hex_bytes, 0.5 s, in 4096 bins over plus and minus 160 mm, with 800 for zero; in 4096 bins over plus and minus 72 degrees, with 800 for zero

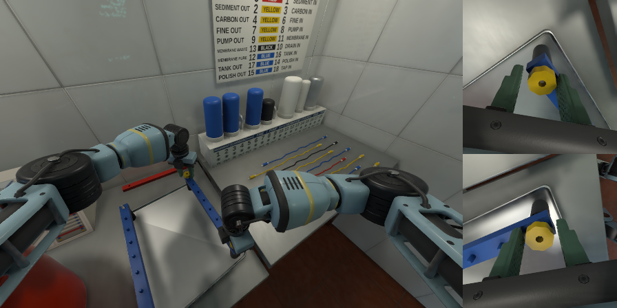R 11 513 188, 0 100 1, 42 1 -91, 40. L -200 512 469, 0 100 -1, 98 0 -19, 41. Base. Head 0 40. Camera 614, 0 64 77, 100 0 0

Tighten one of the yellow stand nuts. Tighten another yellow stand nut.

8047FD7ED8037FA394A258007FE7F67F880339AA13800800800800800
